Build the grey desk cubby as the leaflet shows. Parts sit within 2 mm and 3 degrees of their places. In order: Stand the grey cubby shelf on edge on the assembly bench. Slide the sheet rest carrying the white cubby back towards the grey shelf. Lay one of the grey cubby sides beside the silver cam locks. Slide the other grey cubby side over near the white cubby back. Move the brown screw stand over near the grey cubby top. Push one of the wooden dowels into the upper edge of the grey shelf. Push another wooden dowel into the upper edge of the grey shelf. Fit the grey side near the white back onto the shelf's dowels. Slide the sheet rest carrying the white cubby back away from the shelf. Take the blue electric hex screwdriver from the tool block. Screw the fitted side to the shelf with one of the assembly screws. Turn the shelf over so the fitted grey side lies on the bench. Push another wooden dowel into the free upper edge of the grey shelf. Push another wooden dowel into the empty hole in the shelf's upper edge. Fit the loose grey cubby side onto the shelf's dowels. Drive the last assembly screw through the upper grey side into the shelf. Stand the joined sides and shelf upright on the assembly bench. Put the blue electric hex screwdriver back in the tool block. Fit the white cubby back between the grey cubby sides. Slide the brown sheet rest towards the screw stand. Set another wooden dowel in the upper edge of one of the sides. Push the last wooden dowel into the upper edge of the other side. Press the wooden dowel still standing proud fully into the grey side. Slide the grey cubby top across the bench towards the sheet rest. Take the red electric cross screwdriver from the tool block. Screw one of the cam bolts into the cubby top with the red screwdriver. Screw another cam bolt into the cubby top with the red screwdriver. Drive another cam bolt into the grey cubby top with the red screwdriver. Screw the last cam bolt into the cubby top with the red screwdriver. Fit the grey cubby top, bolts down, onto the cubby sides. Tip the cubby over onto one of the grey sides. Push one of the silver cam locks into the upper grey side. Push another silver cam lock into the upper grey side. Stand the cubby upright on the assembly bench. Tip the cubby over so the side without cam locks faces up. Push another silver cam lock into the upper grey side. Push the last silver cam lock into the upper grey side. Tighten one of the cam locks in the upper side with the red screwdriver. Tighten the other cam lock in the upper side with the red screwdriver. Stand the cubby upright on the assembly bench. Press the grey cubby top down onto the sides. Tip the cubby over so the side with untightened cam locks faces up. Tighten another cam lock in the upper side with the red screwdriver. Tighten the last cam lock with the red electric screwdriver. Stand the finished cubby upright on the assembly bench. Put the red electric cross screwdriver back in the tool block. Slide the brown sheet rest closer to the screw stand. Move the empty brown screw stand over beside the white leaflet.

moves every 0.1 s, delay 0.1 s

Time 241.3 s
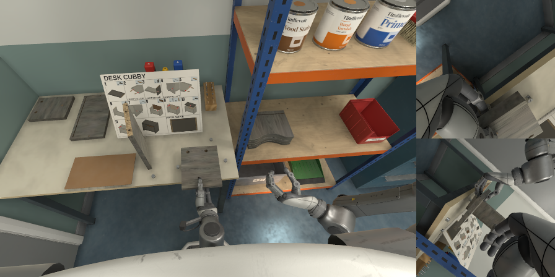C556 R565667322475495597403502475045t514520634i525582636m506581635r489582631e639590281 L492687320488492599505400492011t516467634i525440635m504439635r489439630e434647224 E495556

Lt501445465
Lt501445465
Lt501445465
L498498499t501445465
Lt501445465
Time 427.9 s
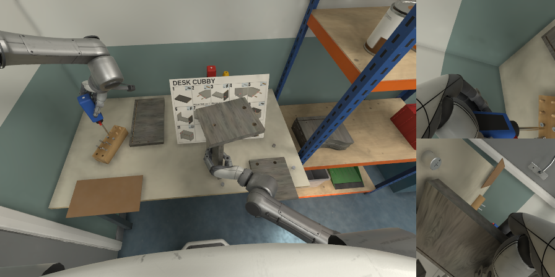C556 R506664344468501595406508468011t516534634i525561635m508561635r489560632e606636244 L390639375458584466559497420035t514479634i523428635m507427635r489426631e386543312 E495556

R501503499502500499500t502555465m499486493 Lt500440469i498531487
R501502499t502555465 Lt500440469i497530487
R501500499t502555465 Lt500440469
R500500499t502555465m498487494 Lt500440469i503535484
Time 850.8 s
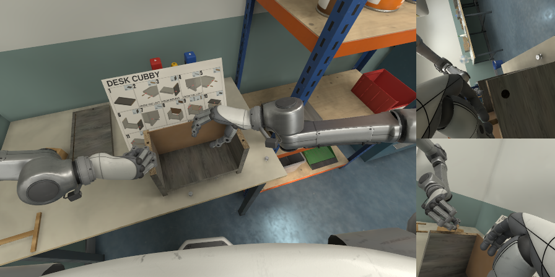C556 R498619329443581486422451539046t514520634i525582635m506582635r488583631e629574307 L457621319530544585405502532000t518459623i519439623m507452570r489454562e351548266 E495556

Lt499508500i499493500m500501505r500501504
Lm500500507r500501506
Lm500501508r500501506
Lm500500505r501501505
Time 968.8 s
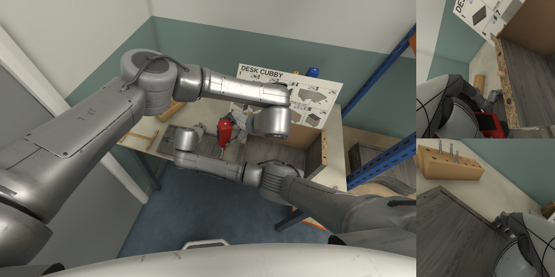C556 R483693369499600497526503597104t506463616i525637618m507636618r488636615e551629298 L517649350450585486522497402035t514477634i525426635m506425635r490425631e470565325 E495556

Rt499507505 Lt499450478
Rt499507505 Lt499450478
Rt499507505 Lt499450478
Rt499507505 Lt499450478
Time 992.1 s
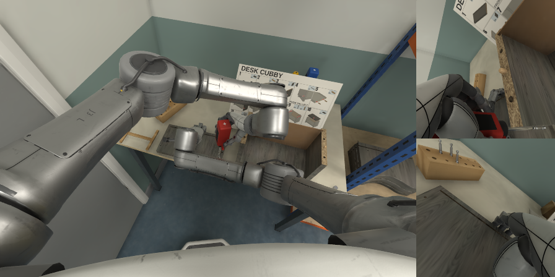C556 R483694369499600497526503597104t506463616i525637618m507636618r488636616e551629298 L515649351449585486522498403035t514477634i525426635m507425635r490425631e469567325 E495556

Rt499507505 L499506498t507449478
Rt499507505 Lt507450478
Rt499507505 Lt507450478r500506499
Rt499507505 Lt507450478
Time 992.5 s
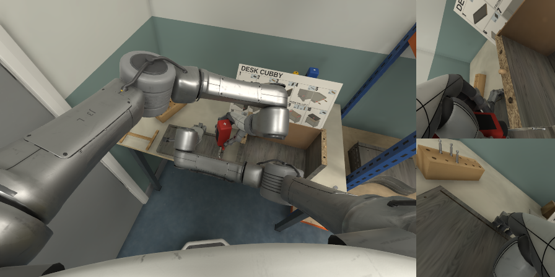C556 R483694369499600497526503597104t506463616i525637618m507636618r488636616e551629298 L516649351449585486522498403035t514477634i523426635m505425635r488426631e469566325 E495556

Rt499507505 Lt507450478r501507498
Rt499507505 Lt507450478
Rt499507505 Lt507450478
Rt499507505 Lt507450478
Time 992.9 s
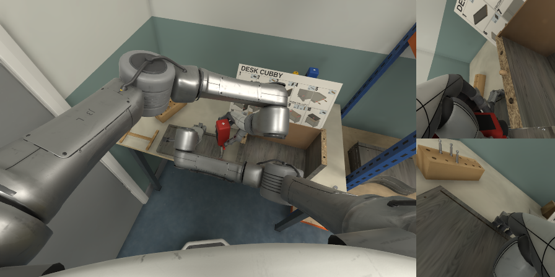C556 R483694370499600497526503597104t506463616i525637618m507636618r488636616e551629298 L516649351450585486522497403035t514477634i523426635m505425635r489426631e469566325 E495556

Rt499507505 L497506498t507450478
Rt499507505 L497504498t507450478
Rt499507505 L497502498t507450478
Rt499507505 L498501498t507450478
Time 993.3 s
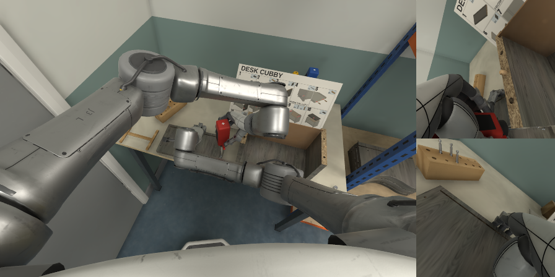C556 R483693369499600497526503597104t506463616i525637618m507636618r488636616e551629298 L516649351450585486522497402035t514477634i523426635m505425635r489426631e469566325 E495556

Rt499507505 L498500498t507450478
Rt499508505 Lt507450478
Rt499508505 Lt507450478
Rt499508505 Lt507450478
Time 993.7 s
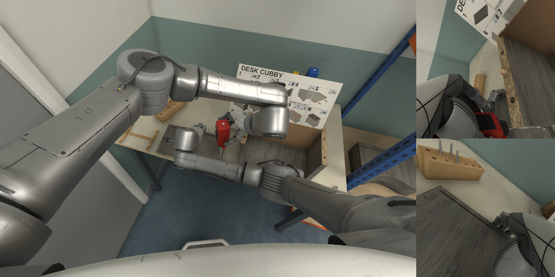C556 R483693369499600497526503597104t506463616i525637618m507636618r488636616e551629298 L515649350450585486522497402035t514477634i523426635m505425635r489425631e468566325 E495556

Rt499507505 Lt507450478
Rt499507505 L499501498t507450478
Rt499507505 Lt507450478
Rt499507505 Lt507450478
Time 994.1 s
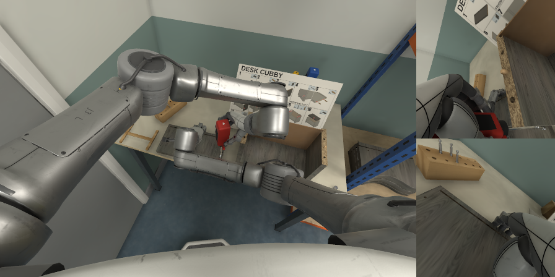C556 R483693369499600497526503597104t506463616i525637618m507636618r488636616e551629298 L516649350450585486522497402035t514477634i523426635m505425635r489426631e469566325 E495556

Rt499507505 Lt507450478
Rt499507505 Lt507450478
Rt499507505 Lt507450478
Rt499507505 Lt507450477
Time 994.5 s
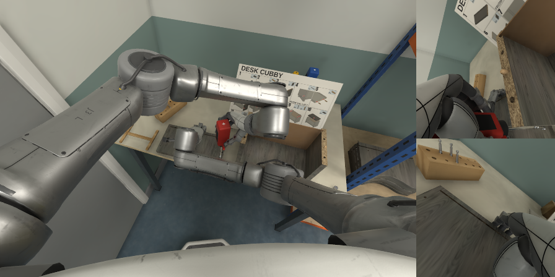C556 R483693369499600497526503597104t506463616i525637618m507636618r488636616e551629298 L516649350450585486522497402035t514477634i523426635m505425635r489426631e469566325 E495556

Rt499507505 Lt507450477
Rt499507505 L499499498t507450478
Rt499507505 L498498497t507450478
Rt499507505 L498498497t507450478
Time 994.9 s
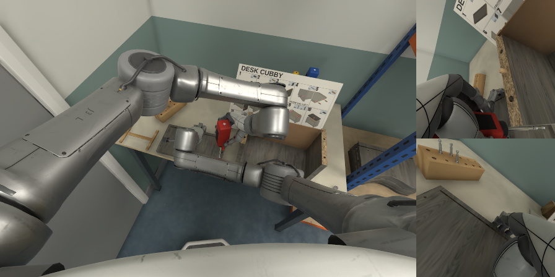C556 R483693369499600497526503597104t506463616i525637618m507636618r488636616e551629298 L515649350450585486522497403035t514477634i523425635m506425635r489425631e469566325 E495556

Rt499507505 Lt507450478
Rt499507505 L499498498t507450478
Rt499507505 L499498498t507450478
Rt499507505 Lt507450478
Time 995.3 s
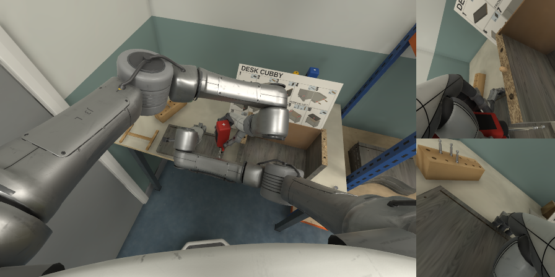C556 R483693369499600497526503597104t506463616i525637618m507636618r488636616e551629298 L515649349450585486522497403036t514477634i523425635m506425635r489425631e468566325 E495556

Rt499507505 Lt507450478
Rt499507505 Lt507450478
Rt499507505 Lt507450478
Rt499507505 Lt507450478
Rt499507505 L500499499t507450478
Rt499507505 Lt507450478
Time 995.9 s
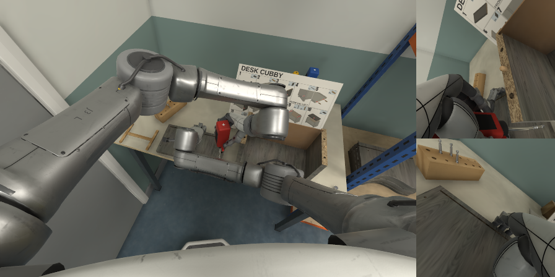C556 R483693369499600497526503597104t506463616i525637618m507636618r488636616e551629298 L515649349450585486522497403036t514477634i523425635m506425635r489425631e468566325 E495556

Rt499507505 L501499500t507450478
Rt499507505 L501499500t507450478
Rt499507505 Lt507450478
Rt499507505 L500499499t507450478
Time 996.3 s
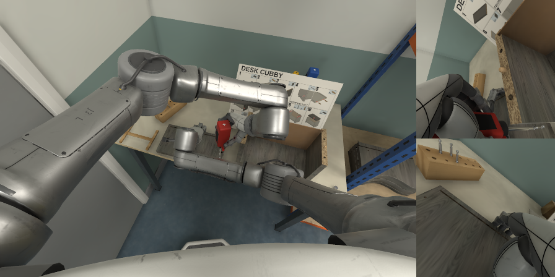C556 R483693369499600497526503597104t506463616i525637618m507636618r488636616e551629298 L515649349450585486522497403036t514477634i523425635m506425635r489425631e469566325 E495556

Rt499507505 Lt507450478
Rt499507505 Lt507450478
Rt499507505 Lt507450478
Rt499507505 Lt507450478
Rt499507505 Lt507450478
Rt499507505 L500500499t507450478
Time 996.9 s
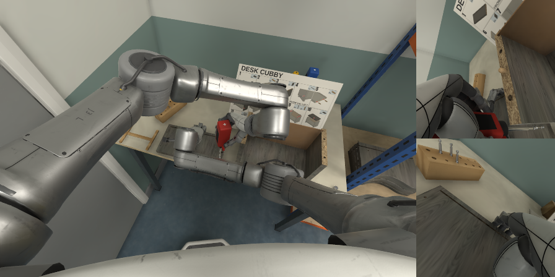C556 R483693369499600497526503597104t506463616i525637618m507636618r488636616e551629298 L516649349450585486522497403036t514477634i523425635m506425635r489425631e469566325 E495556

Rt499507505 L500502499t507450478
Rt499507505 L501502499t507450478
Rt499507505 L501502499t507450478
Rt499507505 Lt507450478i499529489
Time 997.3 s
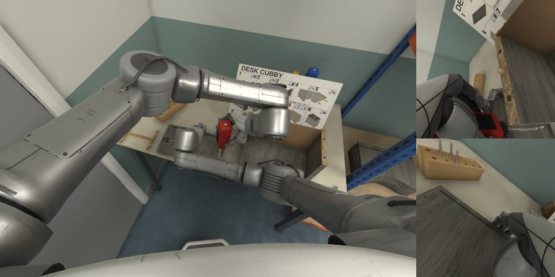C556 R483693369499600497526503597104t506463616i525637618m507636618r488636616e551629298 L516649350449585486522497403036t514477634i523425635m505425635r489426631e470566325 E495556

Rt499507505 L500502499t507450478
Rt499507505 Lt507450478
Rt499507505 Lt507450478r500506499
Rt499507505 Lt507450478
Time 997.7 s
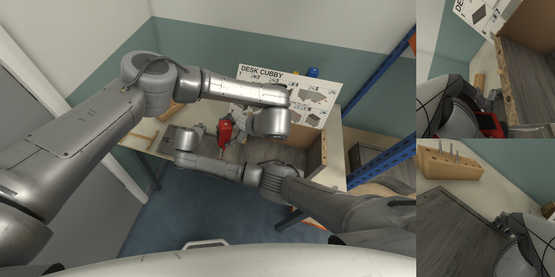C556 R483693369499600497526503597104t506463616i525637618m507636618r488636616e551629298 L516649350449585486522497403035t514477634i526426635m506425635r489425631e470566325 E495556

Rt499507505 Lt507450478
Rt499507505 Lt508450478r500507498
Rt499507505 Lt508450478m500516494
Rt499507505 Lt508450478
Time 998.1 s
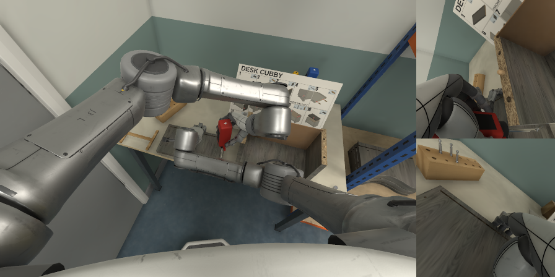C556 R483693369499600497526503597104t506463616i525637618m507636618r488636616e551629298 L517649350449585485522496403035t514477634i526426635m506425635r489425631e470566325 E495556

Rt499507505 Lt508450478
Rt499507505 Lt508450478
Rt499507505 Lt508450478
Rt499507505 Lt508450478
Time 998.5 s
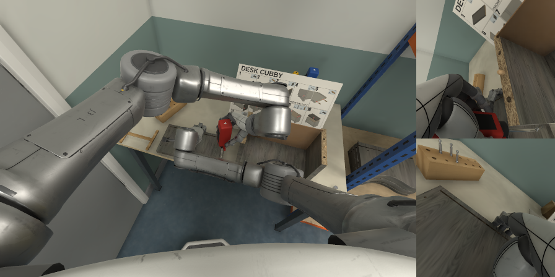C556 R483693369499600497526503597104t506463616i525637618m507636618r488636616e551629298 L517649350449585485522496403035t514477634i526426635m507425635r489425631e470566325 E495556

Rt499507505 Lt508450478
Rt499507505 Lt509450478
Rt499507505 Lt509450478
Rt499507505 Lt509450478
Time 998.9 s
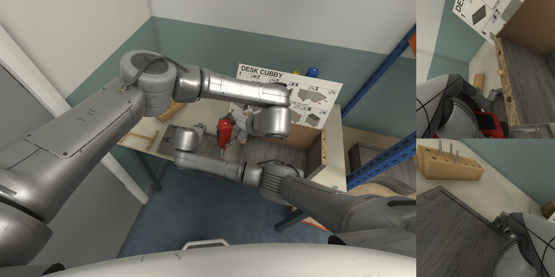C556 R483693369499600497526503597104t506463616i525637618m507636618r488636616e551629298 L517649350449585485522496403035t514477634i526426635m507425635r489425631e470566325 E495556

Rt499507505 L498503500t509450478
Rt499507505 L498502500t509449478
Rt499507505 L497502500
Rt499507505 L497502500
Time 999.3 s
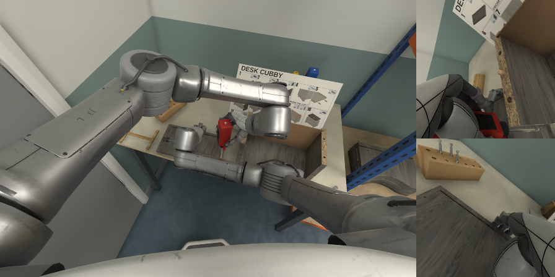C556 R483693369499600497526503597104t506463616i525637618m507636618r488636616e551629298 L516649350450585485522496403035t514477634i526426635m507425635r490424631e470566325 E495556

Rt499507505 L498502501
Rt499507505 L498502501
Rt499507505
Rt499507505
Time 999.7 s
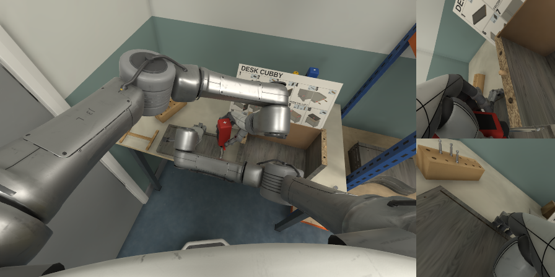C556 R483693369499600497526503597104t506463616i525637618m507636618r488636616e551629298 L516649350450585485522496403035t514477634i526426635m507425635r490424631e469566325 E495556

Rt499507505 L498502500
Rt499507505
Rt499507505
Rt499507505
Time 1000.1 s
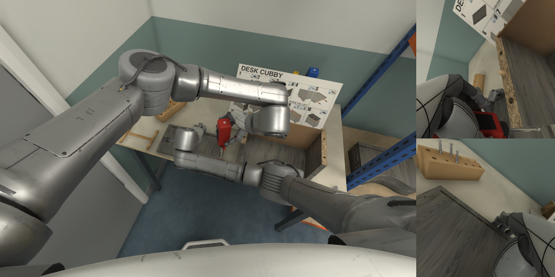C556 R483693369499600497526503597104t506463616i525637618m507636618r488636616e551629298 L516649350450585485522496403035t514477634i526426635m507425635r490424631e469566325 E495556

Rt499507505
Rt499507505
Rt499507505 Lt511449477i495529488
Rt499507505
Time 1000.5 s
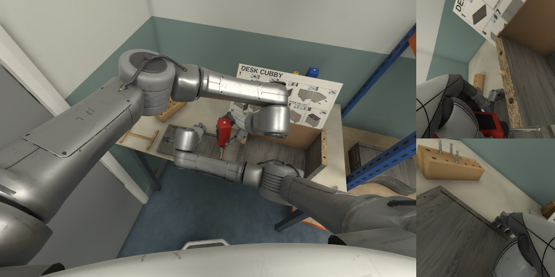C556 R483693369499600497526503597104t506463616i525637618m507636618r488636616e551629298 L516649350450585485522496403035t514477634i526426635m507425635r490424631e469566325 E495556

Rt499507505
Rt499507505 Lt511449477i500529489
Rt499507505
Rt499507505
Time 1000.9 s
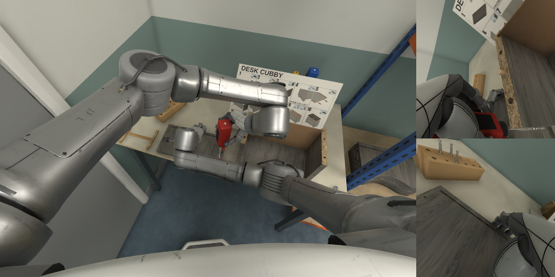C556 R483693369499600497526503597104t506463616i525637618m507636618r488636616e551629298 L516649350449585486522497403035t514477634i524426635m506425635r489425631e469566325 E495556

Rt499507505
Rt499507505
Rt499507505
Rt499507505 Lt512449477i496530488
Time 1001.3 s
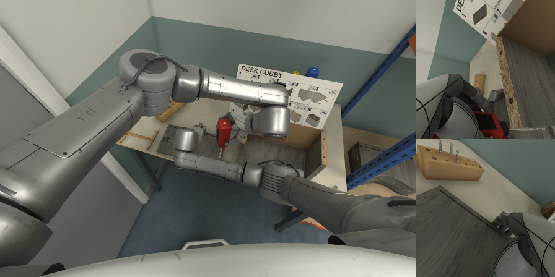C556 R483693369499600497526503597104t506463616i525637618m507636618r488636616e551629298 L516649350449585486522497403035t514477634i525426635m506425635r489425631e469566325 E495556

Rt499507505 Lt512449477
Rt499507505 L498501500t512449477i498529489
Rt499507505 Lt512449477r500506499
Rt499507505 L498500500t512449477
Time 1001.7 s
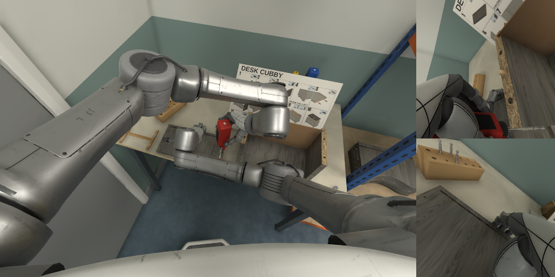C556 R483693369499600497526503597104t506463616i525637618m507636618r488636616e551629298 L516649350450585485522496403035t514477634i523426635m506425635r489426631e469566325 E495556

Rt499507505 Lt512449477
Rt499507505 L498501500t512449477r500507498
Rt499507505 Lt512449477
Rt499507505 Lt512449477
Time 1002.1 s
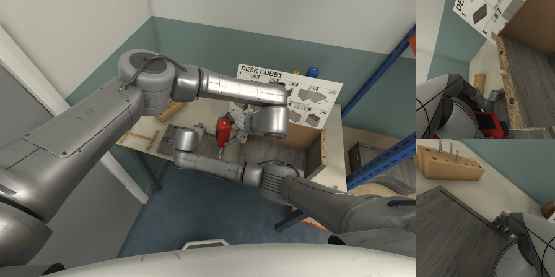C556 R483693369499600497526503597104t506463616i525637618m507636618r488636616e551629298 L516649351450585485522497403035t514477634i525426635m506425635r489425631e469566325 E495556

Rt499507505 Lt512449477
Rt499507505 Lt512449477
Rt499507505 Lt512449477
Rt499507505 Lt512449477
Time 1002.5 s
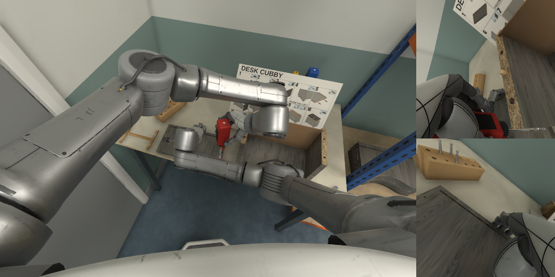C556 R483693369499600497526503597104t506463616i525637618m507636618r488636616e551629298 L516649351450585485522496403035t514477634i525426635m506425635r489425631e469566325 E495556

Rt499507505 Lt513449477
Rt499507505 Lt513449477
Rt499507505 Lt513449477
Rt499507505 Lt513449477
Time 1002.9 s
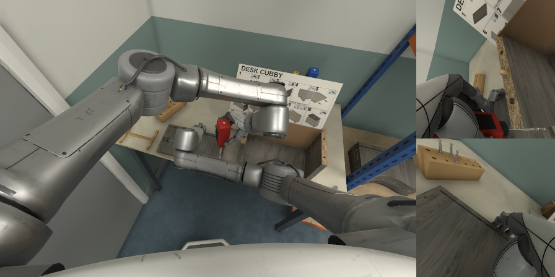C556 R483693369499600497526503597104t506463616i525637618m507636618r488636616e551629298 L515649351450585485522496403035t514477634i525426635m506425635r489425631e469566325 E495556

Rt499507505 Lt513449477
Rt499507505 Lt513449477
Rt499507505 Lt513449477
Rt499507505 Lt513449477
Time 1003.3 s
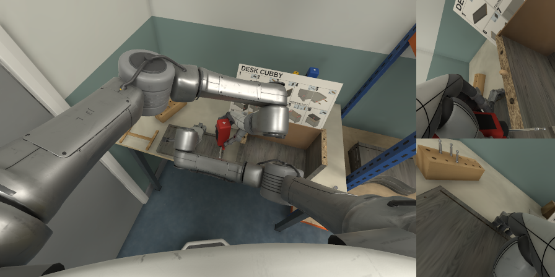C556 R483693369499600497526503597104t506463616i525637618m507636618r488636616e551629298 L515649351450585485522496403035t514477634i525426635m506425635r489425631e469566325 E495556

Rt499507505 Lt513449477i497530489
Rt499507505 Lt513449477
Rt499507505 Lt513449477
Rt499507505 L499501499t513449477
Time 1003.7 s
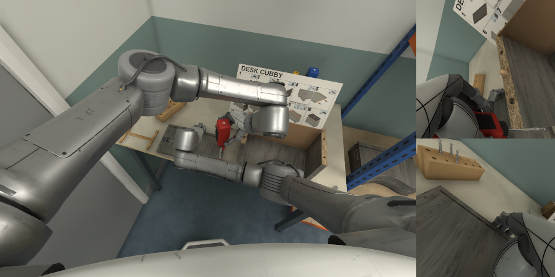C556 R483693369499600497526503597104t506463616i525637618m507636618r488636616e551629298 L516649351450585485522496403035t514477634i523425635m506425635r489425631e469566325 E495556

Rt499507505 Lt513449477
Rt499507505 Lt513449477
Rt499507505 Lt514449477
Rt499507505 Lt514449477
Rt499507505 Lt514449477
Rt499507505 Lt514449477
Rt499507505 Lt514449477
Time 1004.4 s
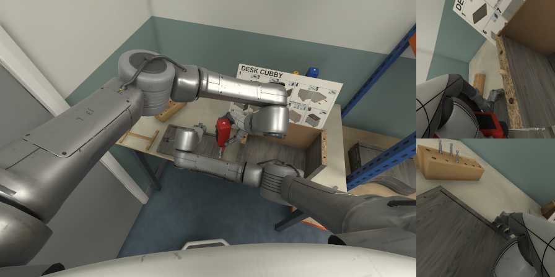C556 R483693369499600497526503597104t506463616i525637618m507636618r488636616e551629298 L516649351450585485522496403035t514477634i523425635m506425635r489425631e469566325 E495556

Rt499507505 Lt514449477
Rt499507505 Lt514449477
Rt499507505 Lt514449477i498530488
Rt499507505 Lt514449477
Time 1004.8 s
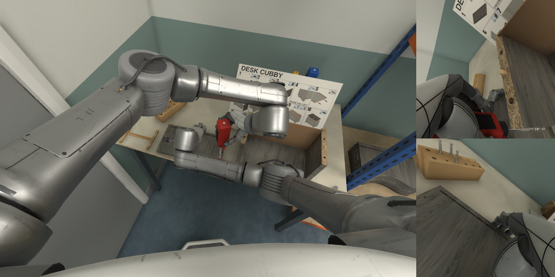C556 R483693369499600497526503597104t506463616i525637618m507636618r488636616e551629298 L516649351450585485522496403035t514477634i523425635m506425635r489425631e469566325 E495556

Rt499507505 Lt514449477
Rt499507505 Lt514449477i501529489
Rt499507505 Lt514449477
Rt499507505 Lt514449477
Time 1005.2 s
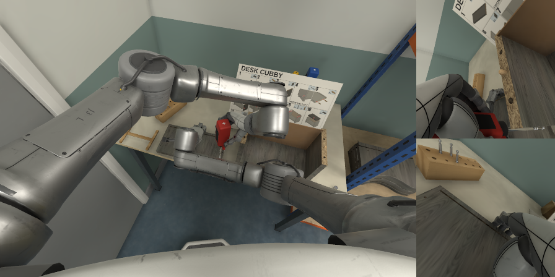C556 R483693369499600497526503597104t506463616i525637618m507636618r488636616e551629298 L516649350450585485522496403035t514477634i521425635m506425635r489426631e469566325 E495556

Rt499507505 Lt514449477i498530488
Rt499507505 L499502499t514449477
Rt499507505 Lt514449477
Rt499507505 Lt514449477
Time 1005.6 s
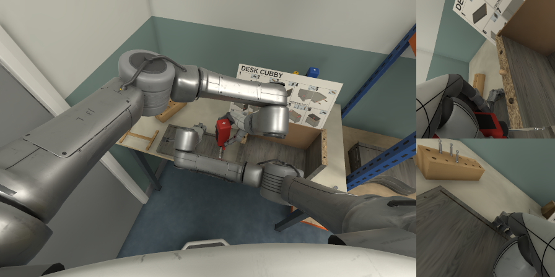C556 R483693369499600497526503597104t506463616i525637618m507636618r488636616e551629298 L516649351450585485522496403035t514477634i521425635m506425635r489425631e469566325 E495556

Rt499507505 Lt514449477i501529489
Rt499507505 Lt514449477
Rt499507505 Lt514449477i500530489
Rt499507505 L499502499t514449477i498530488
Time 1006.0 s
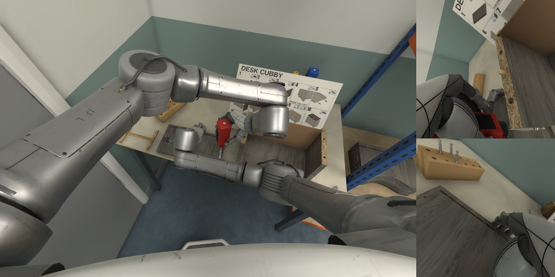C556 R483693369499600497526503597104t506463616i525637618m507636618r488636616e551629298 L516649351450585485522496403035t514477634i524425635m506425635r489425631e469566325 E495556

Rt499507505 Lt514449477m499516493
Rt499507505 Lt514449477
Rt499507505 Lt514449477
Rt499507505 Lt514449477r500506499
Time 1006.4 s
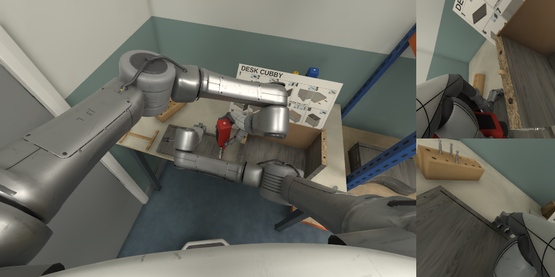C556 R483693369499600497526503597104t506463616i525637618m507636618r488636616e551629298 L516649351450585485523496403035t514477634i523425635m505425635r489425631e469566325 E495556

Rt499507505 Lt514449477
Rt499507505 Lt514449477
Rt499507505 Lt514449477r500507498
Rt499507505 Lt514449477
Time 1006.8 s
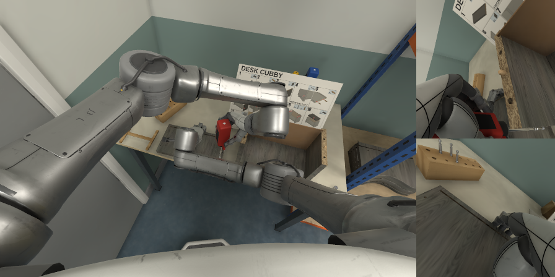C556 R483693369499600497526503597104t506463616i525637618m507636618r488636616e551629298 L516649351450585485523496403035t514477634i523425635m505425635r489425631e469566325 E495556

Rt499507505 Lt514449477
Rt499507505 Lt514449477
Rt499507505 Lt514449477
Rt499507505 Lt514449477
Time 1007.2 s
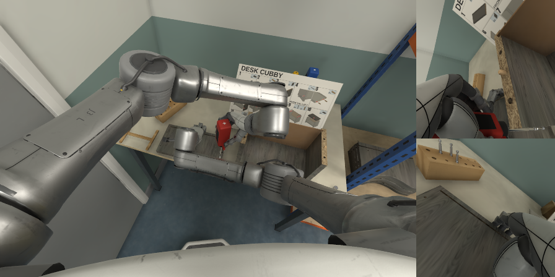C556 R483693369499600497526503597104t506463616i525637618m507636618r488636616e551629298 L516649351450585485523496403035t514477634i523425635m505425635r489426631e469566325 E495556

Rt499507505 Lt514449477
Rt499507505 Lt514449477
Rt499507505 Lt514449477
Rt499507505 Lt514449477
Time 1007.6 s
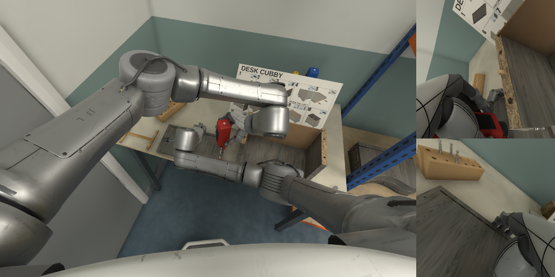C556 R483693369499600497526503597104t506463616i525637618m507636618r488636616e551629298 L516649350450585485523496403035t514477634i523425635m505425635r489426631e469566325 E495556

Rt499507505 Lt514449477
Rt499507505 Lt514449477m501516494
Rt499507505 L499502500t514449477
Rt499507505 Lt514449477
